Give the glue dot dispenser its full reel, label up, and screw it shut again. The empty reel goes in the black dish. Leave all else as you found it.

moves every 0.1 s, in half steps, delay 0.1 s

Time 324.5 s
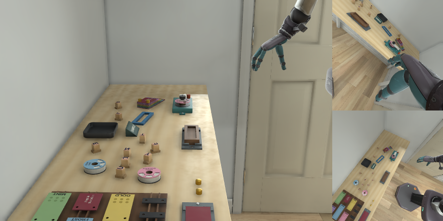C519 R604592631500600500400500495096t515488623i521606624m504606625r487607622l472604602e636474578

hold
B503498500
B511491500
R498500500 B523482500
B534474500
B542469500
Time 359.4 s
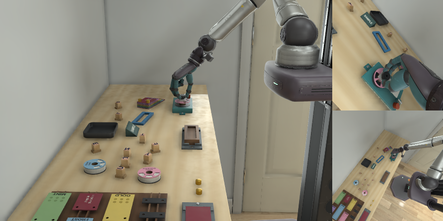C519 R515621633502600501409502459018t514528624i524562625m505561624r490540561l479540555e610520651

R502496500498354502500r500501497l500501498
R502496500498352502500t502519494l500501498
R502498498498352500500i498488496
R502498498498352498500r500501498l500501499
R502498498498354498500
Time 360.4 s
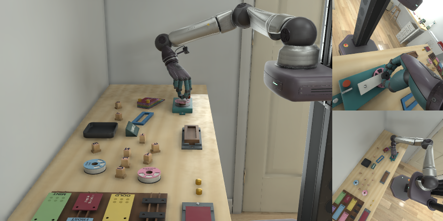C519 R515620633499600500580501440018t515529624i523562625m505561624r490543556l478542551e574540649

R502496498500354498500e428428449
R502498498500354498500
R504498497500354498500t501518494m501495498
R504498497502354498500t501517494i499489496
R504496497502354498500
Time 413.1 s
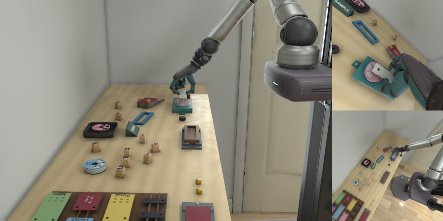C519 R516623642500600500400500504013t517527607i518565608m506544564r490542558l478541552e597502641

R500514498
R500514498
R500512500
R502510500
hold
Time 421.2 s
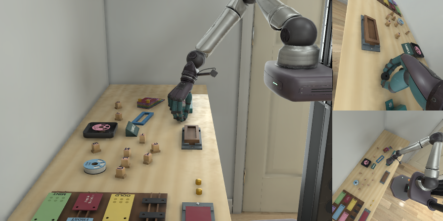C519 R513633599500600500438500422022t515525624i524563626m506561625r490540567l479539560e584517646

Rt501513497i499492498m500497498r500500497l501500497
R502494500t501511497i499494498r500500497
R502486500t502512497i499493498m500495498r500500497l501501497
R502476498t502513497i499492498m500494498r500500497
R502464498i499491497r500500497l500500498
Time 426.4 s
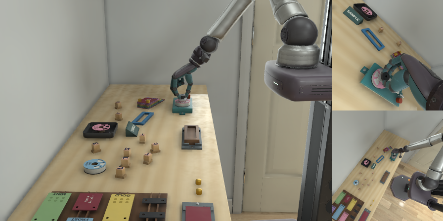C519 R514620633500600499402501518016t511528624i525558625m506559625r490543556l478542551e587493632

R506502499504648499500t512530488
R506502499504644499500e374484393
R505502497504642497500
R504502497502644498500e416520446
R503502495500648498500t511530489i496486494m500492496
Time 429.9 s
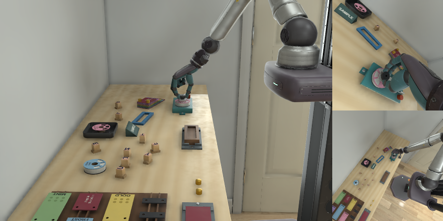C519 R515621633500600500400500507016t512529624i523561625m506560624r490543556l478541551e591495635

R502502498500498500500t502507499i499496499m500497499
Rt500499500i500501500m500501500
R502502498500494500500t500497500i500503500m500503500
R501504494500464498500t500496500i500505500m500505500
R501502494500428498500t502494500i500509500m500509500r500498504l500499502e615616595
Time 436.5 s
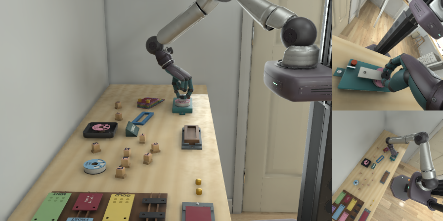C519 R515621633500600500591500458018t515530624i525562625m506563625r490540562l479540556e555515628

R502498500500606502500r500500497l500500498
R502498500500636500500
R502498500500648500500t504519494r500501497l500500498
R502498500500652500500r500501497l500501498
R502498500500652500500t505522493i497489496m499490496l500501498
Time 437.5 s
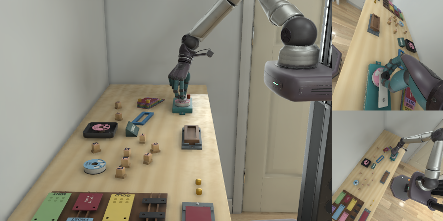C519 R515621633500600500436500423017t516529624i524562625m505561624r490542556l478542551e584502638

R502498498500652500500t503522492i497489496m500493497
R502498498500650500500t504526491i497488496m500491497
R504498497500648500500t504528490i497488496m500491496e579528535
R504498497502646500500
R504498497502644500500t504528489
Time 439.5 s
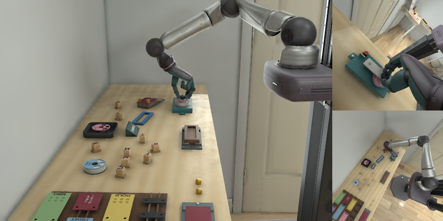C519 R515621633500600500600500493017t515529624i524562625m506561624r489543556l478542551e566532643

R500500500500654500500
R500500500500654500500e576526542
R500498502500654500500
R500498502498654502500
R500498502498654502500t506527489e633500540
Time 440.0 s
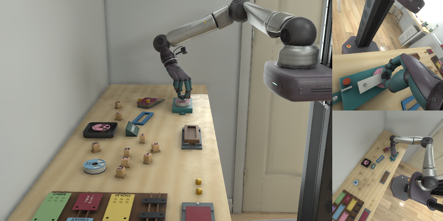C519 R515621633500600501536501407017t514529624i524561625m506561625r489543556l478542551e580535650

R502500500500656502500e644504536
R500498500500656502500e650500527
R500498500500656502500
R500498500499654504500
R502498500501654504500t507526490
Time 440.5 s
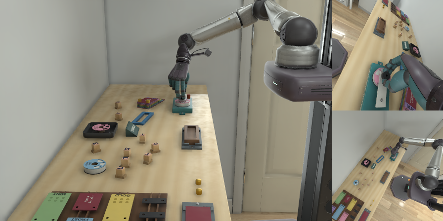C519 R515621633502600501438501422017t514530623i524561625m506562625r489543556l478542551e606532655

R502500498501652504500
R501500496500644502500
R501500496501634504500
R502498498501602504500
R502496500503562505500t509526490
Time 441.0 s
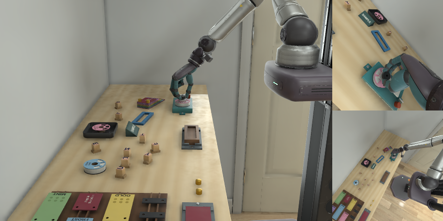C519 R515621633502600499400502493016t513530623i524561625m506562624r489543556l478542551e597501640

hold
hold
hold
hold
Rt506522492i497487495m500491496
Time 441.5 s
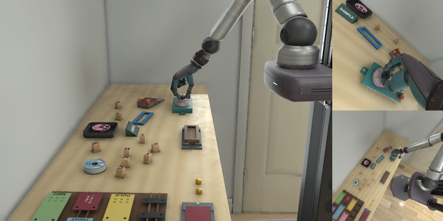C519 R515621633500600500400500506017t516530623i525562625m506562625r489543556l478542551e592496635

Rt502509498i499495499m500496499
Rt500499500i500501500m500501500
R499498496502492500500t500497500i500503500m500503500
R499500494500460500500t500496500i500504500m500504500
R497500496500422500500t500494500i499507500m500506500r500498504l501498502e615622595
R498498502502388502500i499505500m501506500r500499504l500499503
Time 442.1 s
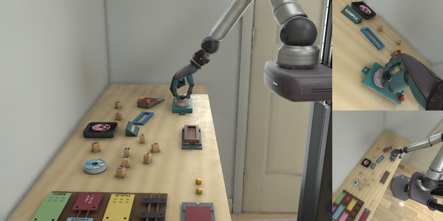C519 R515622631502600499401502483029t515525624i524569626m506569625r490542558l478541552e598502641

R500492510503368504500t500498501m501503500r500498507l501498506
R500492510501356506500l500500504
R502494508499350504500m500499500r500500503l500500502
R501496504498346502500r500500502l500500502
R500498500498344500500r500500502
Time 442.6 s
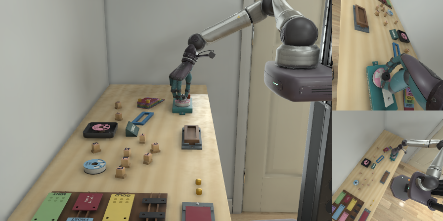C519 R515621633500600501458501409032t515524625i524570626m507570625r490541564l478540557e607535655

R500498500498344500500
R500500498498344498500r500500502l501500501
R500498498500346498500
R500498498500346498500
R500498498500346498500l500499501
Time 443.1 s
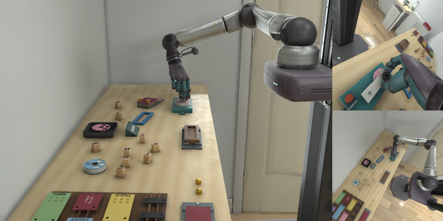C519 R515621633499600500548501412032t515524625i524571626m507570625r490541566l479540559e582542652

R500498498502344498500e397474454
R498498498502344500500e408448449
R498498498502344500500e424424446
R500496498502344498500
R500496498502346498500
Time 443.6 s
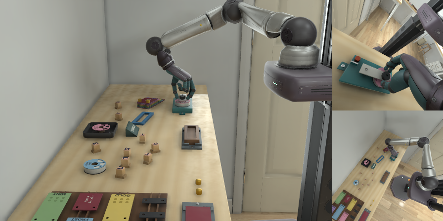C519 R515621633499600500600501497032t515524625i524571626m507570625r490541566l478539560e566532643

R502496498502346498500
R502496500502346500500
R502498498502346500500
R502498498502346500500e547440503
R502498498502346498500
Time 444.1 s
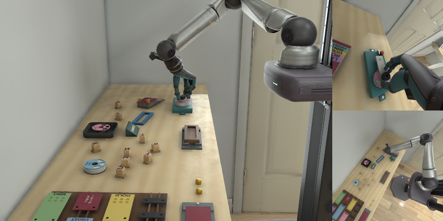C519 R515621633499600500553500585032t515524625i524571626m507570625r490541566l478539560e568520640

R502498498502348500500e580446514
R501496496500348500500
R503498495500348500500e610452518
R503498495500346500500
R503498495500346500500e619462513
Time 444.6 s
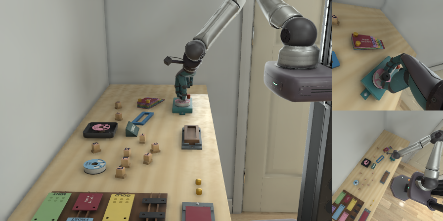C519 R515621633500600500454500589032t515524625i524571626m507570625r490541566l478539560e586510643

R504498497500346500500
R505496497500346502500
R504496501500346502500
R502496502498346502500
R503496504498348502500
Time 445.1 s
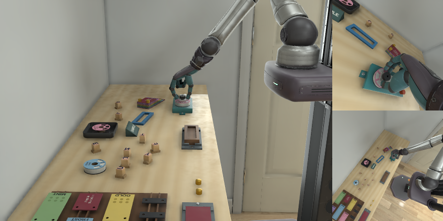C519 R515621633501600501400501505032t515524625i524571626m507570625r490541566l478539560e596500639

R503496504498348500500
R505496503498348500500
R505496505500348498500e424544505
R505498505500348498500
R503498505500348498500
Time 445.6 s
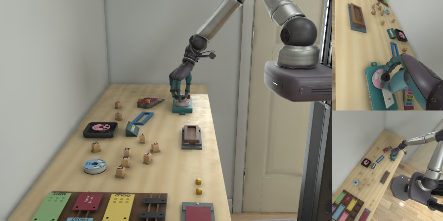C519 R515621632499600501445500417032t515523625i524571626m507570625r490541566l478539560e583504638

R503498504500348498500
R501498504500348498500
R498498502500348498500
R496498501500348498500
R496498499500346498500
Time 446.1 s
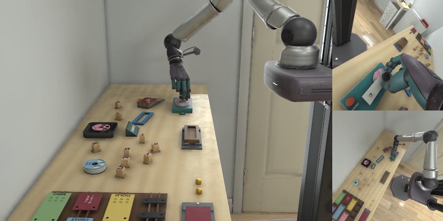C519 R516621633499600500552500415032t515523625i524571626m507570625r490541566l478539560e566514636

R496498499502348498500
R496496499502376498500
R496496499502420498500
hold
R498498498500486500500
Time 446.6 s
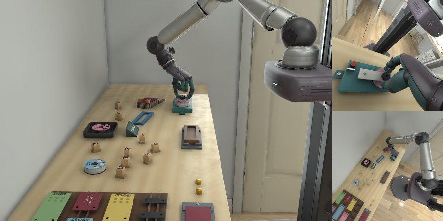C519 R515621633501600500593500464032t515523625i524571626m507570625r490541566l478539560e556515629

hold
hold
Rt500502500i500498500m500499500
Rt500506500i500495500m500496500
Ri500495500m500496500
Rt500506500i500494500m500495500
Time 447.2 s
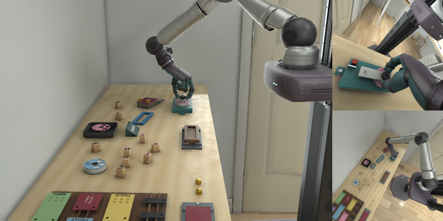C519 R515621633500600500594500465026t515527625i524567626m506568625r490541566l478539560e556515629

Rt500501500i500494500m500495501
Ri500499499m500495500
Rt500503499i500498499m500499500
Rt501515496i499493498m500496498r500500498l501500499
Rt502523493i498489497m499492496r500500497l501501497
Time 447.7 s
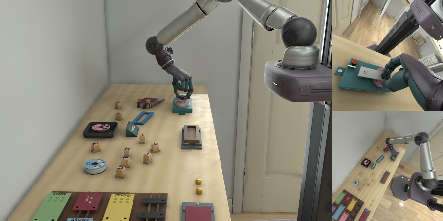C519 R515621633500600500594500465020t515529625i524564625m507564626r490541566l478539560e556515629

R502500500500528500500t502522493i498489497m499491496
R504500497500574500500i498489497r500500497l501501497
R504498497500614500500r500500497
R504498497500638500500t503522492i498488496l500500498
R504498497500648500500t503525491i498487496m500490496r500500497l500500498
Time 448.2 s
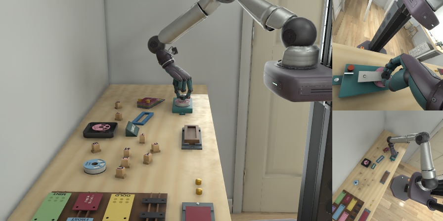C519 R515621633500600501567500426018t514530625i524563625m506563625r490541561l479540555e561516633

R502498498500654500500t504528489i498486495m500489495l500500498
R502498498498654500500t504529489i498485495r500501497l500501498
R502498498498656502500r500501497l500501498
R502498498498656502500i497486495l500501498
R502498498498656502500
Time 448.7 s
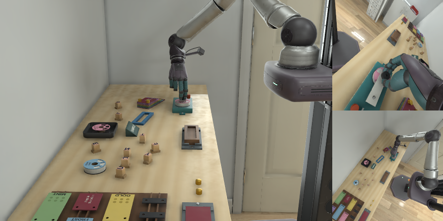C519 R515621633500600501481501402017t514530625i525562625m506562625r490541558l478541552e578508639

R502498498498656502500t505530488r500501499l500501499e580440490
R499498496500654502500
R499498496500654500500
R502498498500654500500
R502500498500654500500
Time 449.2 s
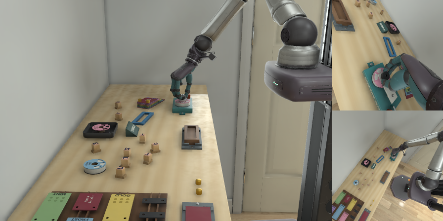C519 R515621633500600500406500467017t515529625i524561625m506561624r490542556l478542551e593499638

R504498497500650500500
R504498497500650500500
R502498498500650500500
R502498498502652500500e415552511
R499498496502654500500
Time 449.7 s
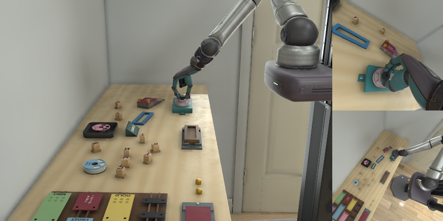C519 R515621633500600499422501563017t514529625i523562625m506561624r490542556l478542551e594509645

R499498496504654499500t507530488r500501499e375550489
R499498496504654499500
R499498496504654497500e391560483
R499498496502654498500
R500498498502654498500
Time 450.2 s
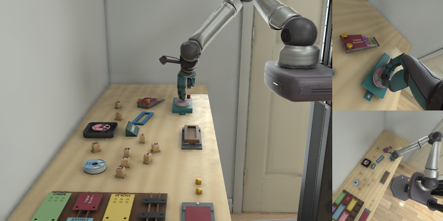C519 R515621633499600499525501597017t514530624i523562625m506562624r490543556l478542551e573519643

R500498498502654498500e439562490
R500498498502654498500
R502500498500654498500
R502500498500654498500e482536500
R502500500500654500500
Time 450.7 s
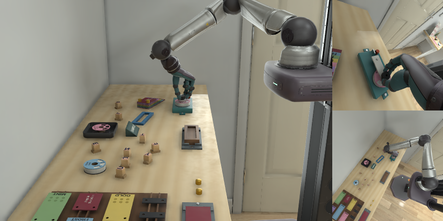C519 R515621633500600500596500528017t515530624i524563625m506562624r490543556l478542551e565530642

R500498500500654500500
R502498500500654500500
R502500500498654500500e564536542
R502500500498654500500
R502500500498654500500
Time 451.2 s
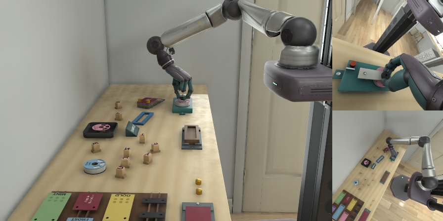C519 R515621633499600501580501440017t515530624i524563625m506562624r490543556l478542551e573534647

R502498500498656500500
R502500500498656500500e635502540
R504500499498656500500e652510536
R502498498498656500500
R502498498498654502500
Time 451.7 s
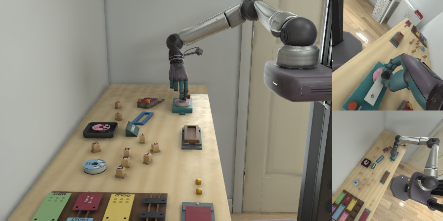C519 R515621633501600501479501402017t515530624i524563625m506562624r490543556l478542551e597535655

R502498498498654502500
R501500496498654502500
R501500496498650502500
R503502493500644502500
R501500496501628504500
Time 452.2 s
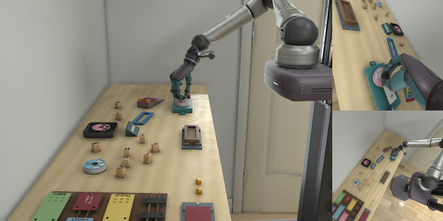C519 R515621633502600500409502458017t513530624i524562625m506562624r490543556l478542551e605512648

R502498498501590504500
R502498502503552504500t513530488i498489496
R500498502
hold
hold
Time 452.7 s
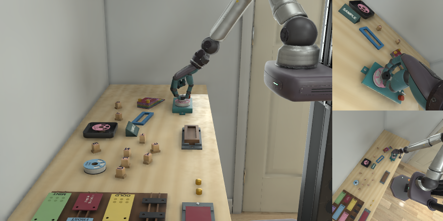C519 R515621633501600500400501505017t511530624i524562625m507563625r490543556l478542551e591496636

hold
R500498498500500502500t509522493i498491497m499491497
Rt503506498i499497499m500497499
Rt500499500i500501500m500501500
R500498500t500497500i500503500m500503500
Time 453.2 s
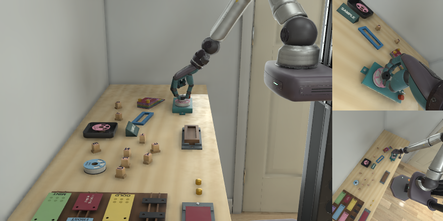C519 R515621633500600500400500505020t511528624i524562625m507564625r490543556l478542551e592496636

R500490500t501495500i500506500m500506500r500500501
R502482500t503483500i500519500m500518500r500499502l500500503
R502464498t504480499i500519500m500518500r500498506l501498505
R502446498t503487500i500514500r500499504l501497506
R502422498r500497504l500499503
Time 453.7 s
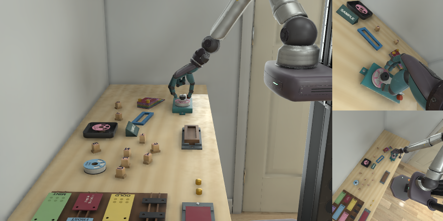C519 R515617633500600500400500505059t514509624i524583625m506583625r490541561l478540556e594493634

R502404498r500498504l500500502
R502394498t500501500l500500502
R502394498
R502406500r500501501
R502424500r500501501l501500501
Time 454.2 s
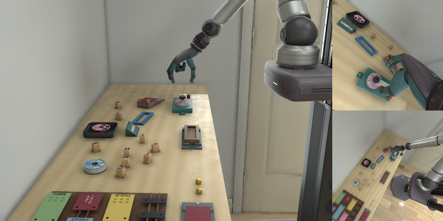C519 R515600633500600500400500505060t515509624i524584625m506585625r490539564l478540558e604484626

R502450500r500501501
hold
hold
Rl500499500
hold
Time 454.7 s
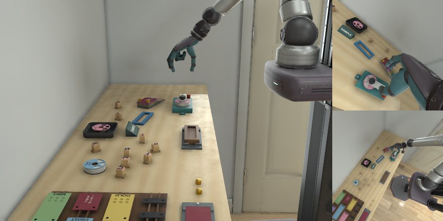C519 R515592633500600500400500505060t515509624i524584625m506585625r490540566l479539559e608481623

hold
hold
hold
hold
hold
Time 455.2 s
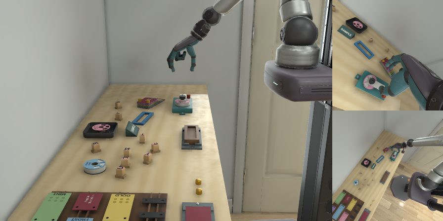C519 R515592633500600500400500505060t515509624i524584625m506585625r490540566l479539559e608481623

hold
hold
hold
hold
hold
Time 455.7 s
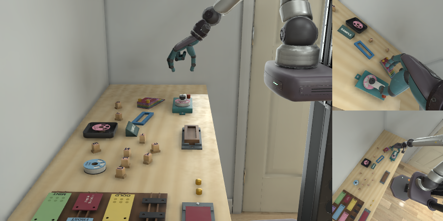C519 R515592633500600500400500505060t515509624i524584625m506585625r490540566l479539559e608481623

done
